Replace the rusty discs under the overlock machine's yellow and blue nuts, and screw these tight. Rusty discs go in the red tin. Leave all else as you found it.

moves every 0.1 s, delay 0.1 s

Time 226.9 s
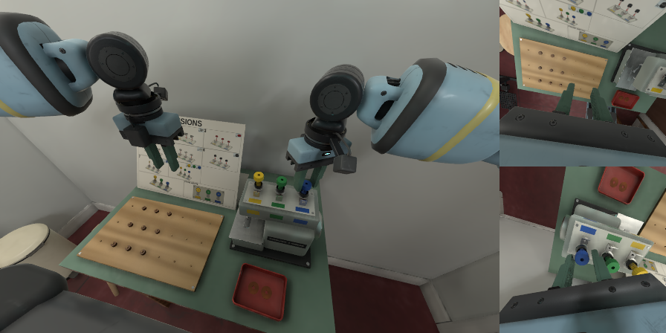C542 R536574318500600501408500460033e599527275 L452563325500600501597500477031e384515289 E513541

R500500500500445500500e500505501
R501500500500445500500
R501500500500445500500
R500501500500446500500e499502501
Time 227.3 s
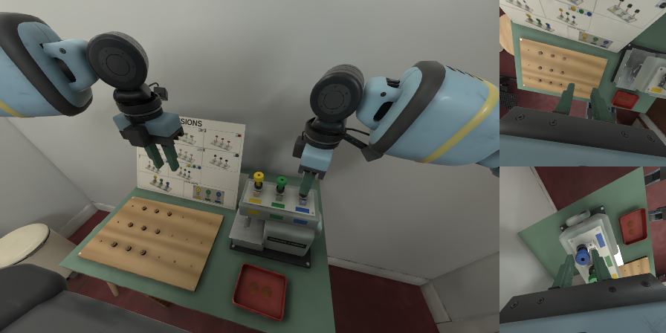C542 R536574318500600500469500405033e599529275 L452563325500600501597500477031e384515289 E513541

R499500500500446500500
R500500500501445500500
R500501500501445500500
R501500500500446499500e500501500
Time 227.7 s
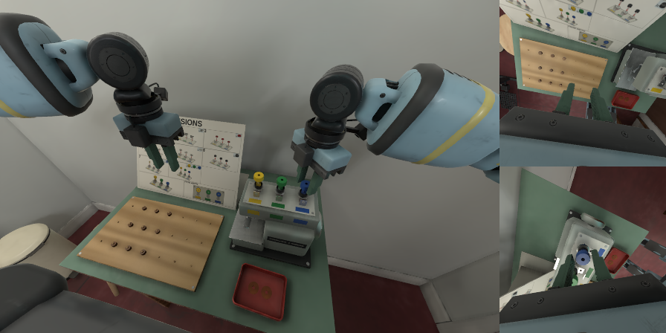C542 R536574318499600500549500413033e599531276 L452563325500600501597500477031e385516289 E513541

R500500500500445499500
R500500500500445500500
R500500500500446500500e499503501
R500500500500446500500
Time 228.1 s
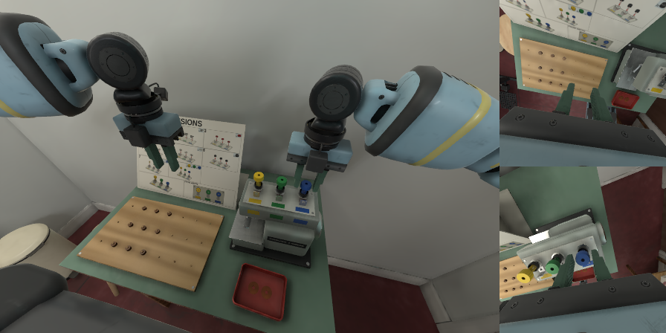C542 R536574318500600500598500478033e598533276 L452563325500600500597500477031e385516289 E513541

R500500500500445500500
R501500500500449500500e502502499
R500500500500469500500
R500500500500489500500
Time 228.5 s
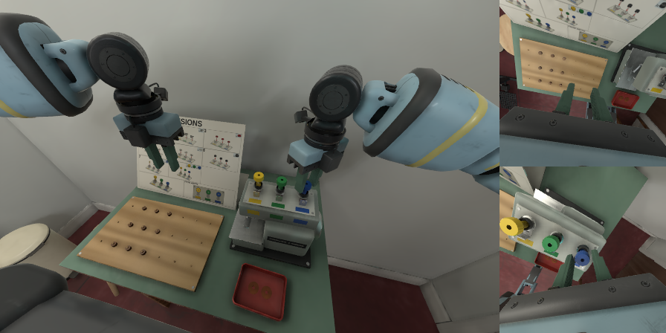C542 R536574318500600500583500556033e598534276 L452563325500600500597500477031e385516289 E513541

hold
hold
hold
R500500500500500500486
hold
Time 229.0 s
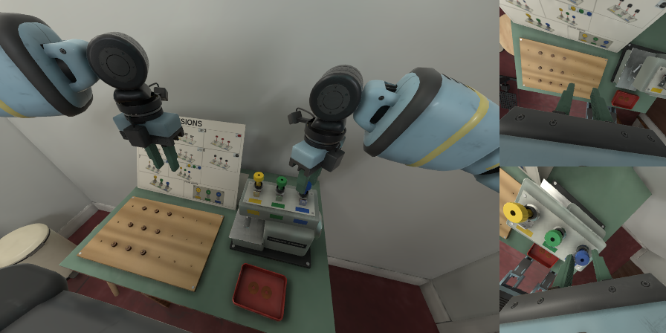C542 R536574318500600500577500563033e598534276 L452563325500600501597500477031e384516289 E513541

hold
hold
R500500500500512500493
R500500500500534500504
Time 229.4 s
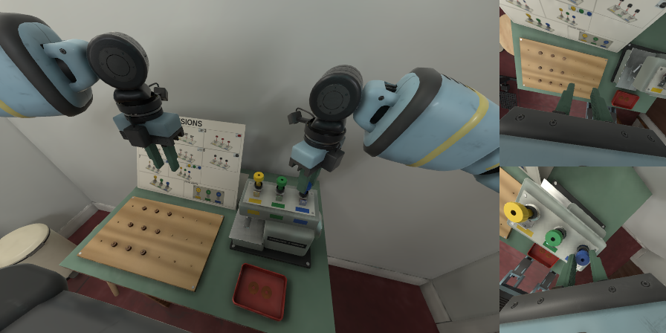C542 R536574318500600500579500562025e598534276 L452563325500600501597500477031e385516289 E513541

R500500500500548500500e501496499
R500500500500552500500
R500500500500553500500
R500500500500552500500e501496499
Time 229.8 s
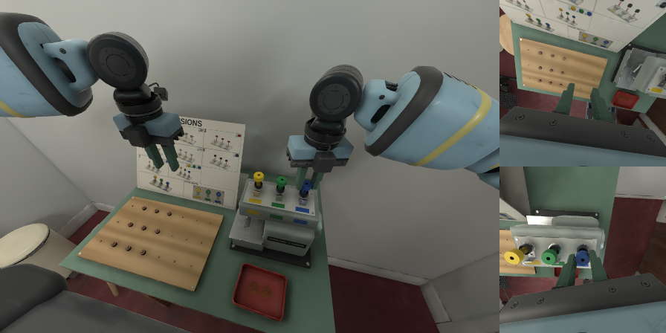C542 R536574318500600500600500495025e598533276 L452563325500600500597500477031e385515289 E513541

R500500500500552500500
R500500500500553500500
R500500500500553500500e502495498
R500500500500553500500
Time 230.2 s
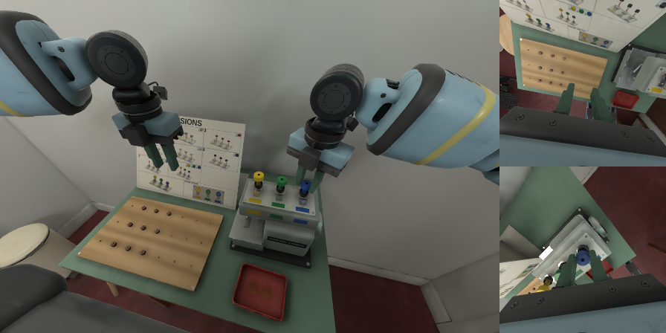C542 R536574318500600500566500425025e599531276 L452563325500600501597500477031e384515289 E513541

R500500500500553500500
R500500500500552500500
R500500500500552500500e500494499
R500500500500553500500
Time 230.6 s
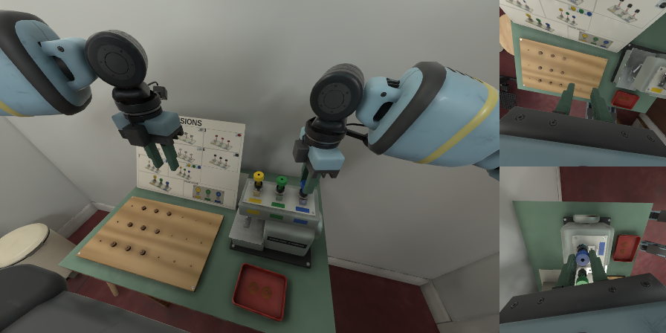C542 R536574318500600500492500400025e599530275 L452563325500600501597500477031e384515289 E513541

R500500500500553500500
R500500500500553500500e500494499
R500500500500552500500
R500500500500552500500
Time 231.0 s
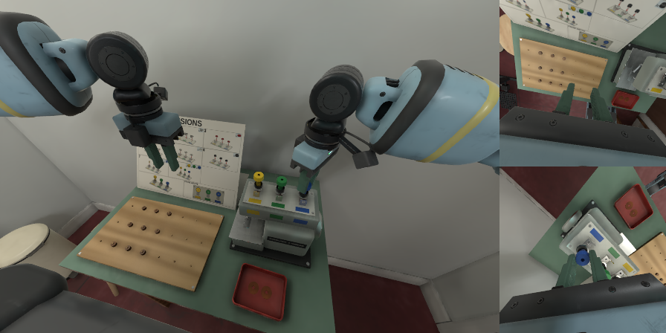C542 R536575318500600500422500437025e599528275 L452563325500600501597500477031e384516289 E513541

R500500500500553500500e500495500
R500500500500553500500
R500500500500552500500e500493498
R500500500500553500500
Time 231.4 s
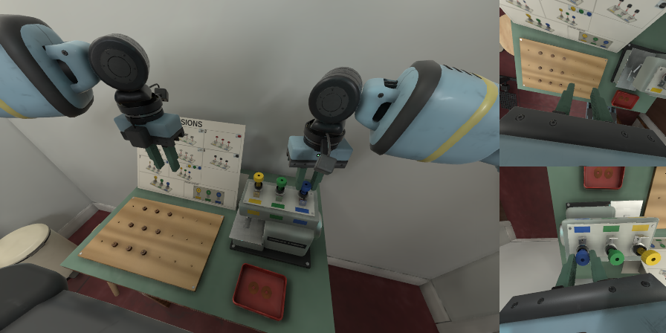C542 R536575319500600500401500512025e599526275 L452564325500600501597500477031e385516289 E513541

R500500500500553500500
R500500500500552500500e500493498
R500500500500552500500
R500500500500553500500
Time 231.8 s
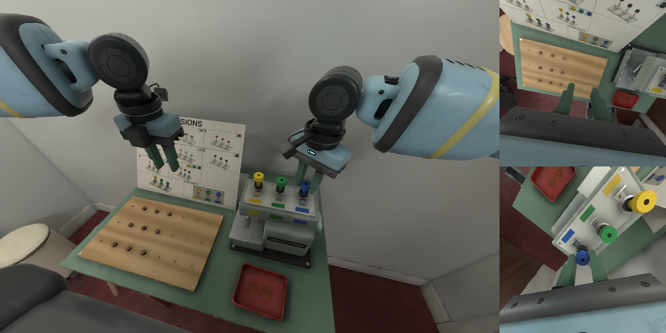C542 R536575318500600500440500580025e598523274 L452563325500600500597500477031e384515289 E513541

R500500500500553500500e499492498
R500500500500553500500
R500500500500540500500
R500500500500519500500
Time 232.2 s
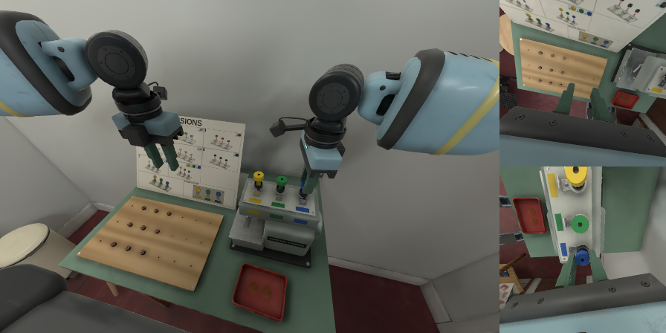C542 R536574318500600500514500599025e598519273 L452563325500600501597500477031e384515289 E513541

R500500500500505500500
hold
hold
hold
R500500500500489500510
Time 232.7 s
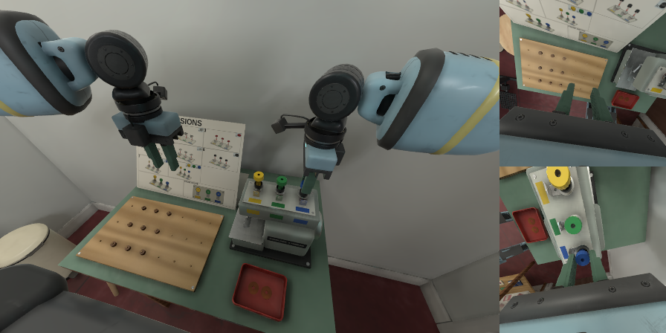C542 R536574318500600500523500597025e598519273 L452563325500600501597500477031e384515289 E513541

R500500500500476500508e500500500
R500501500500462500500
R500500500500451500500
R500500500500446500500e501508502
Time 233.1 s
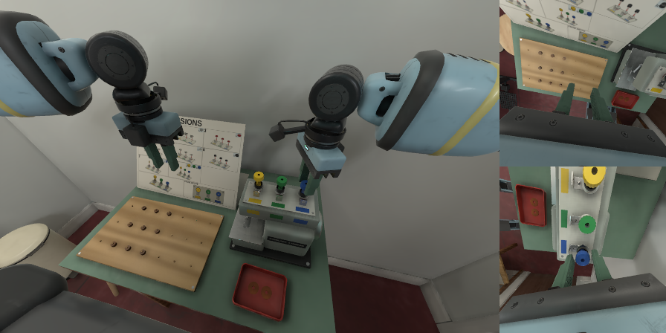C542 R536574318500600500479500598033e598520273 L452563325500600501597500477031e385515289 E513541

R500500500500445500500
R500501500500445500500e501506501
R500501500500445500500
R500499500500446500500
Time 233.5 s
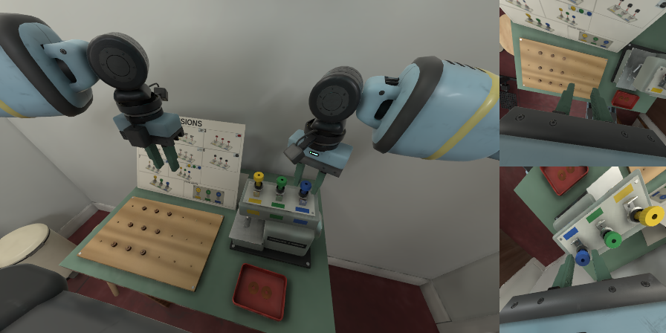C542 R536575318500600500413500550033e599524274 L452563325500600500597500477031e384515289 E513541

R500499500500446500500e500504501
R500500500500445500500
R500501500500445500500
R500501500500446500500e500504501
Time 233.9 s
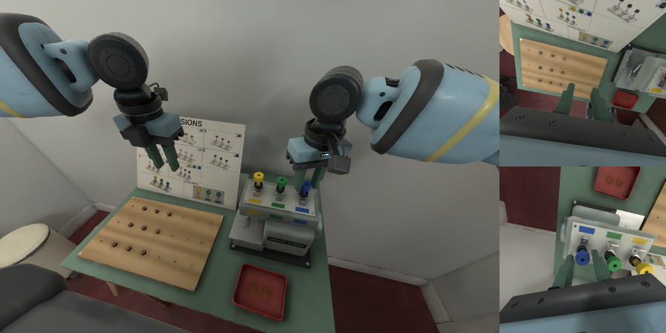C542 R536575318500600500405500469033e599526275 L452564325500600501597500477031e385516289 E513541

R500499501500446500500
R500499500500445500500
R500500500501445500500e500504501
R500501500501445500500
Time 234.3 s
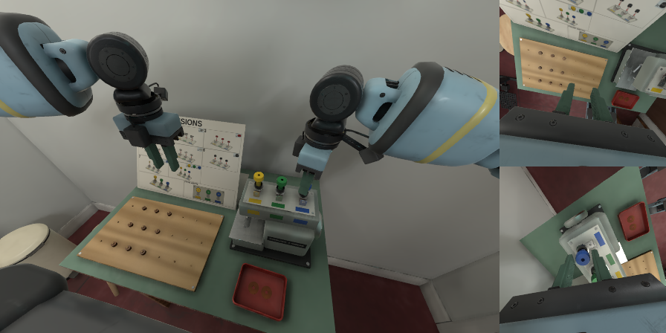C542 R536575318500600500459500409033e599529275 L452563325500600501597500477031e385515289 E513541

R500500500500445500500
R500500500500446499500e499504501
R500500500500446499500
R500500500500445500500e499502501
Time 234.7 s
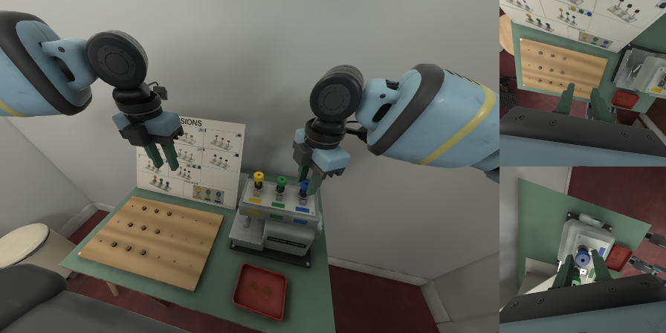C542 R536575318500600500540500408033e599531276 L452563325500600501597500477031e384516289 E513541

R500501500500445500500
R500500500500445500500
R500500500500445500500e500501500
R500500500500446500500
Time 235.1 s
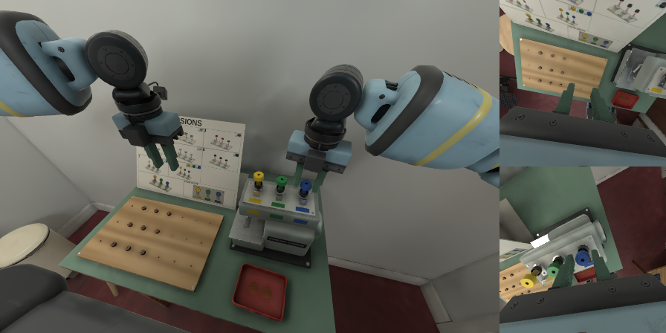C542 R536574318500600500595500468033e598532276 L452563325500600501597500477031e384515289 E513541

R500500500500446500500
R500501500500445500500
R501500500500449500500e502501499
R500499500500469500500
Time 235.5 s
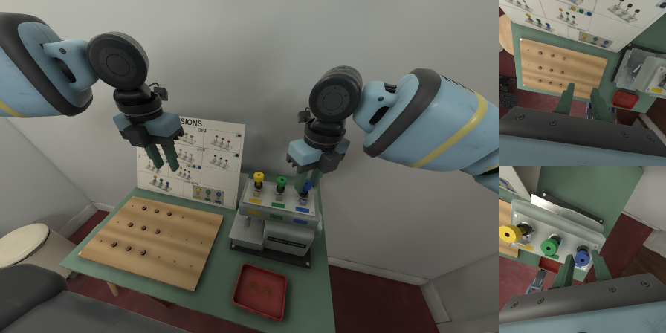C542 R536575318501600500592500539033e598534276 L452563325500600500597500477031e384515289 E513541

R500499500500489500500
hold
hold
hold
R500500500500500500486
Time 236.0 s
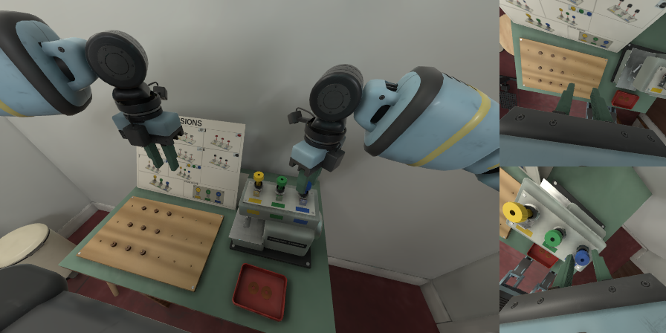C542 R536574318501600500577500564033e598533276 L452563325500600501597500477031e384515289 E513541

hold
hold
hold
R500500500500513500500
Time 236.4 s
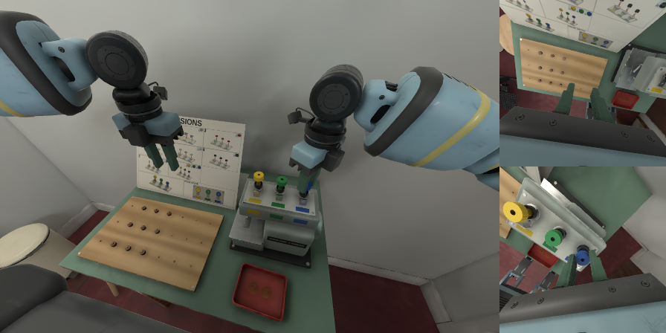C542 R536574318500600500577500564025e598533276 L452563325500600501597500477031e385515289 E513541

R500500500500534500494
R500500500500548500500
R500500500500552500500e501497499
R500500500500552500500
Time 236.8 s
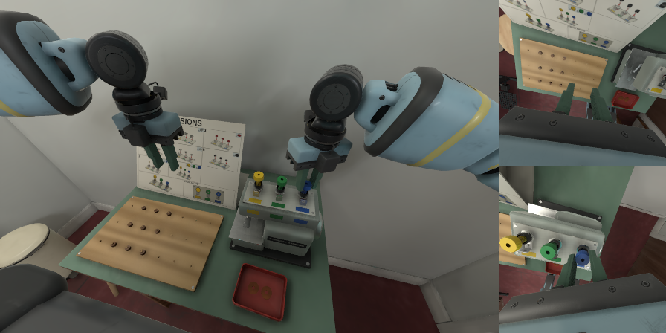C542 R536574318500600500599500515024e598534276 L452563325500600501597500477031e384515289 E513541

R500500500500552500500e502495498
R500500500500553500500
R500500500500553500500
R500500500500553500500e501497499
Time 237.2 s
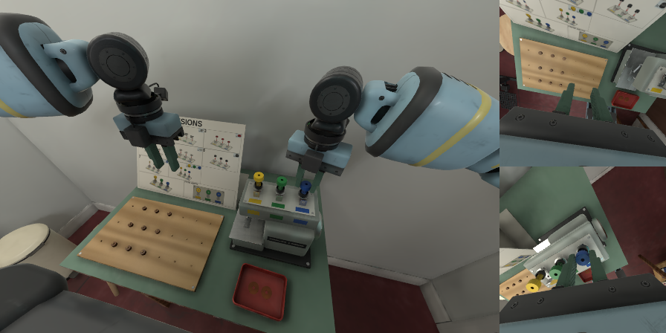C542 R536575318500600500580500439024e599532276 L452564325500600501597500477031e385516289 E513541

R501500500500553500500
R501500500500552500500e502494498
R501500500500552500500
R500501500500553500500
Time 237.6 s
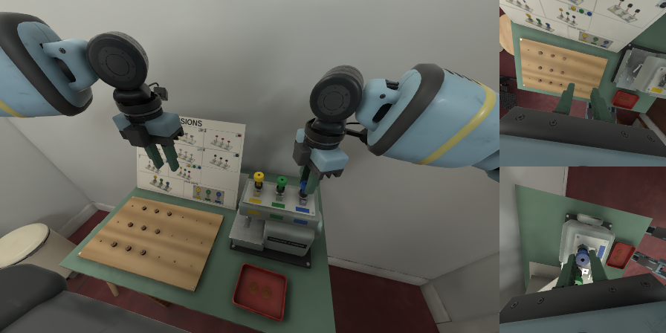C542 R536574318500600500512500401024e599530275 L452563325500600500597500477031e385515289 E513541

R500501500500553500500e500494499
R500501500500553500500
R501501500500553500500
R501501500500552500500
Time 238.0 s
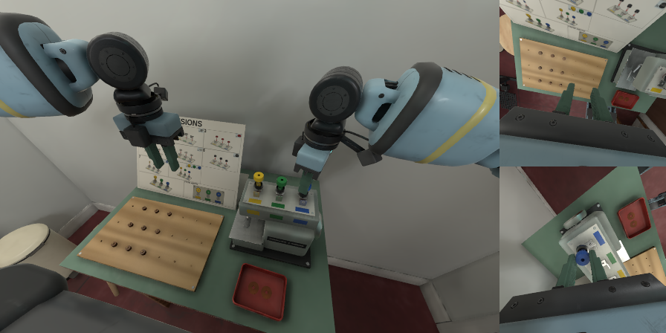C542 R536575318500600500436500423024e599528275 L452563325500600501597500477031e385515289 E513541

R500501500500552500500e500494499
R500501500500553500500
R500501500500553500500
R500501500500552500500e499494498
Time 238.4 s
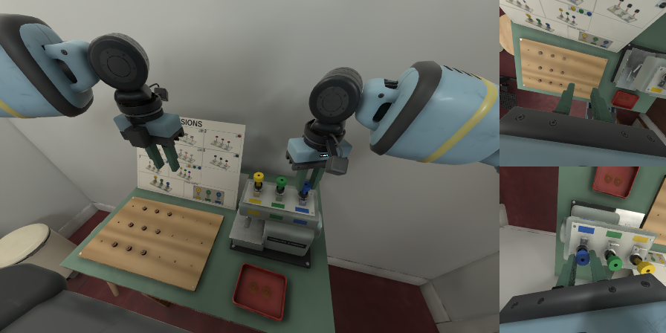C542 R536575319500600500400500492024e599527275 L452564325500600501597500477031e385516289 E513541

R500501500500552500500
R500501500500553500500
R500501500500553500500e499494499
R500501500500553500500
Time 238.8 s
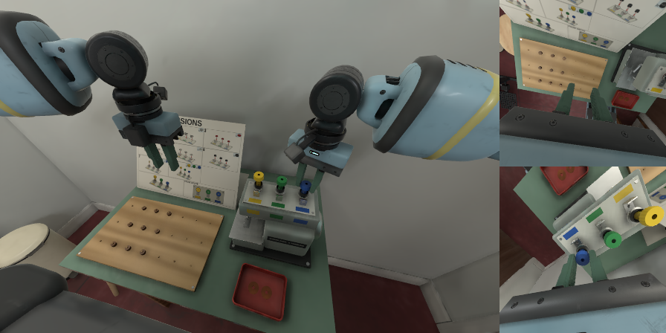C542 R536575318500600500425500567024e599524274 L452563325500600501597500477031e384515289 E513541

R500501500500552500500
R500501500500552500500e499491498
R500501500500552500500
R500501500500541500500
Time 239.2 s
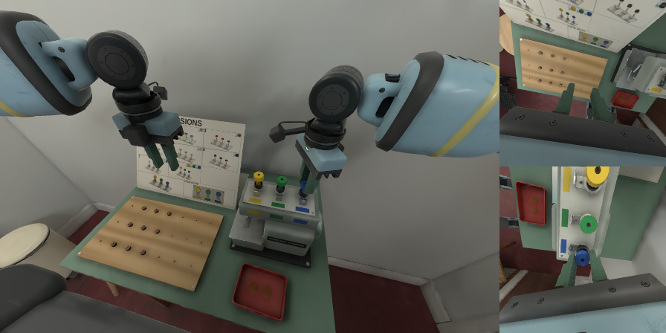C542 R536575318500600500496500600024e598521274 L452563325500600501597500477031e384516289 E513541

R500501500500520500500
hold
hold
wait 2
R500501500500488500510
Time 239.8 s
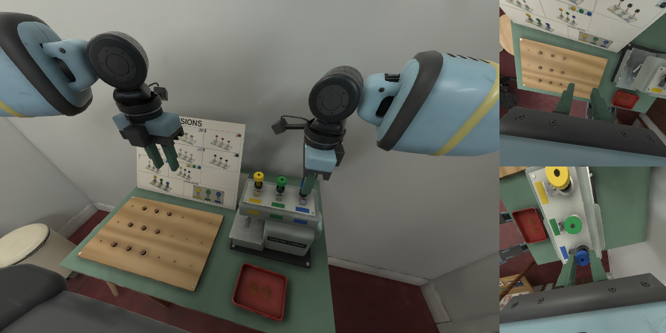C542 R536575318500600500524500597024e598519273 L452563325500600501597500477031e384515289 E513541

R500501500500475500509
R500500500500461500500e500503501
R500499500500451500500
R500499500500446500500
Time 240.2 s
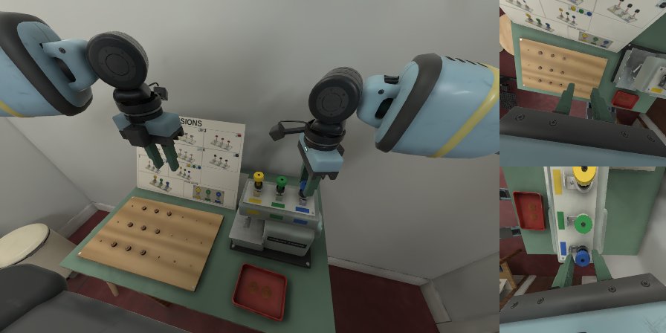C542 R536575318500600500489500599033e598521273 L452563325500600500597500477031e384515289 E513541

R500500500500445500500
R500500500500445500500e499505502
R500500500500445500500
R500500500500446500500
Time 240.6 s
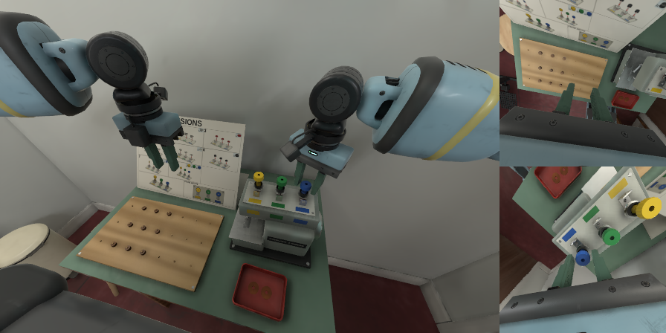C542 R536575318500600500419500559033e599524274 L452563325500600500597500477031e384515289 E513541

R500501500500446500500e500504501
R500500501500445500500
R500500500500445500500
R500501500500446500500
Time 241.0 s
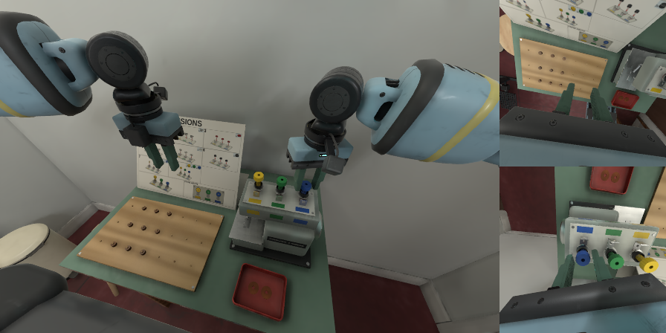C542 R536575318500600500402500479033e599526275 L452563325500600501597500477031e384515289 E513541

R500500500500445500500e498503502
R500500500500445500500
R500500500500446500500
R500500500500446500500e499502501
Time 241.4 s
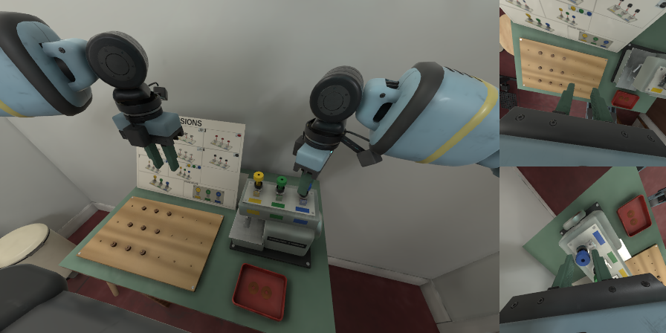C542 R536575318500600500450500414033e599529275 L452563325500600500597500477031e384515289 E513541

R500500500501445500500
R500500500501445500500
R500500500500446499500
R500500500500445499500e500502500
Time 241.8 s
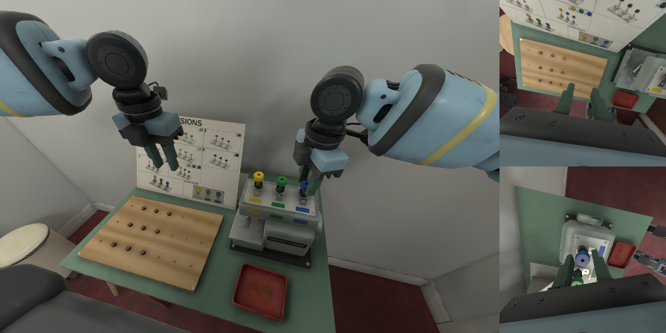C542 R536575318500600500530500405033e599531275 L452563325500600501597500477031e384515289 E513541

R500500500500445500500
R500500500500445500500
R500501500500446500500e499502501
R500500500500445500500
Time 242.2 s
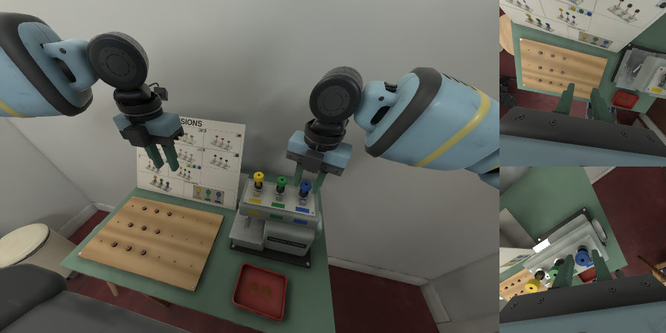C542 R536575318500600500591500458033e599533276 L452563325500600501597500477031e384515289 E513541

R500499500500445500500
R500500500500446500500e500501500
R500500500500449500500
R500500500500468500500
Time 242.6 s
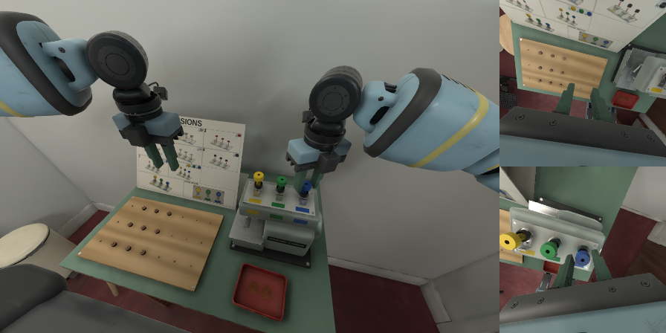C542 R536575318501600500592500539033e598534276 L452563325500600501597500477031e384515289 E513541

hold
hold
hold
hold
R500500500500500500485
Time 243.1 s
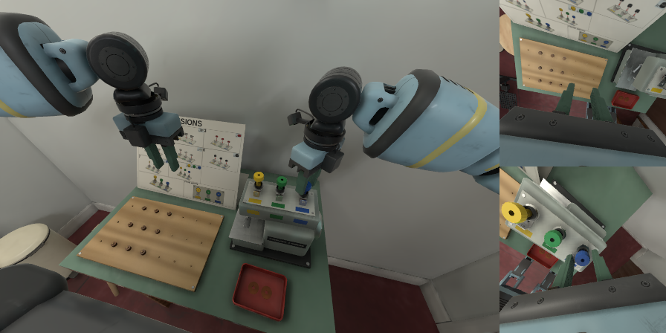C542 R536575318501600500577500563033e598534276 L452563325500600500597500477031e384515289 E513541

hold
hold
hold
R500500500500512500500
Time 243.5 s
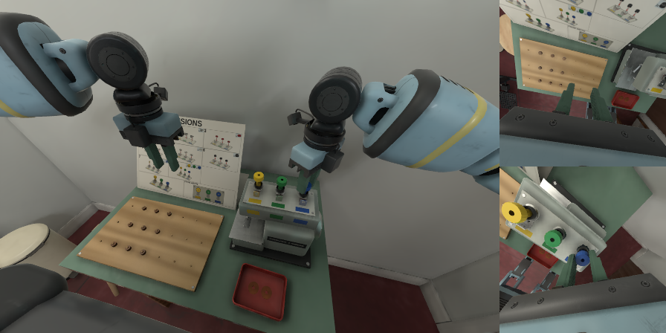C542 R536575318501600500577500563025e598534276 L452563325500600501597500477031e384515289 E513541

R500500500500533500500
R500500500500548500500e501496499
R500500500500552500500
R500500500500553500500
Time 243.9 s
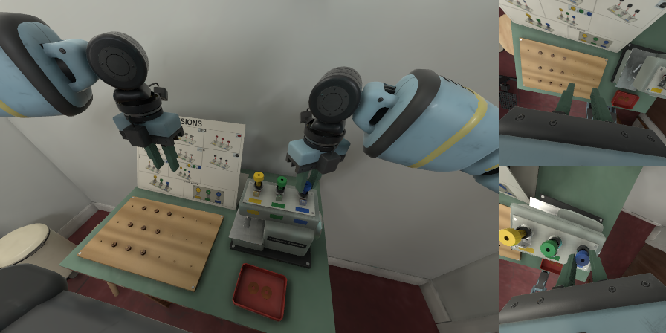C542 R536575318500600500597500525025e598533276 L452563325500600500597500477031e384515289 E513541

R500500500500553500500
R500500500500553500500e501496499
R500500500500552500500
R500500500500552500500
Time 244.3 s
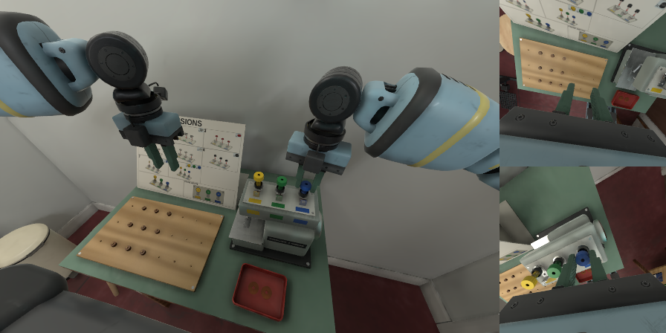C542 R536575318500600500585500448025e598532276 L452563325500600501597500477031e384515289 E513541

R500500500500553500500e500493499
R500500500500553500500
R500500500500552500500
R500500500500553500500
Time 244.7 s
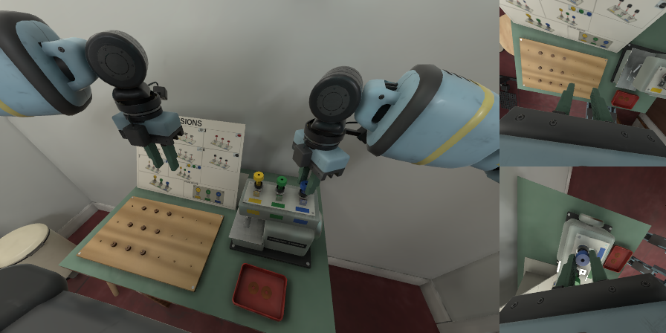C542 R536575318500600500522500402025e599530275 L452563325500600501597500477031e384515289 E513541

R500500500500553500500e500494499
R500500500500552500500
R500500500500553500500
R500500500500553500500e499495500
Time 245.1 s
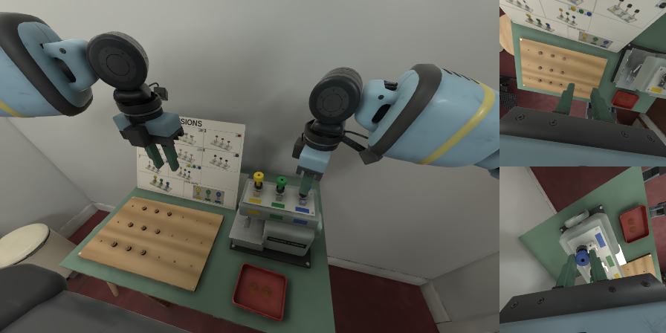C542 R536575318500600500445500417025e599529275 L452563325500600501597500477031e384515289 E513541

R500500500500552500500
R500500500500553500500
R500500500500553500500e499494500
R500500500500553500500
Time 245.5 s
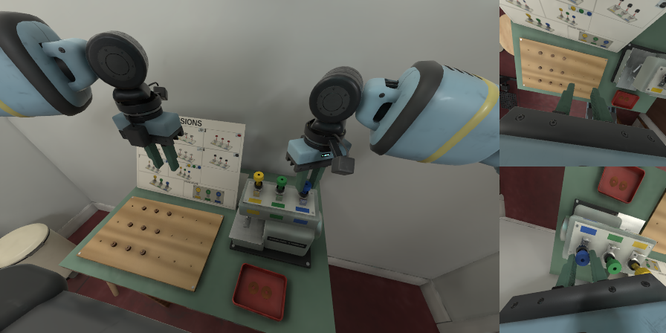C542 R536575318500600500402500482025e599527275 L452563325500600501597500477031e384515289 E513541

R500500500500552500500e500493498
R500500500500552500500
R500500500500553500500
R500500500500553500500e499491498
